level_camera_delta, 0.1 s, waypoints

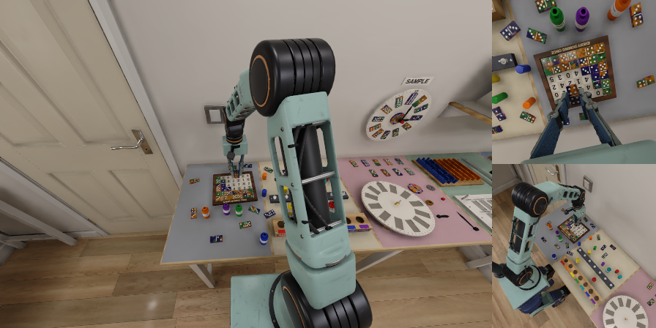R -44 560 514, 0 100 -1, -99 0 -14, 23. Base. Head -3 45. Camera 1500, 0 71 71, 100 0 0

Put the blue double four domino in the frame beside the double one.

R463535493500502500498 B500500500 E502500
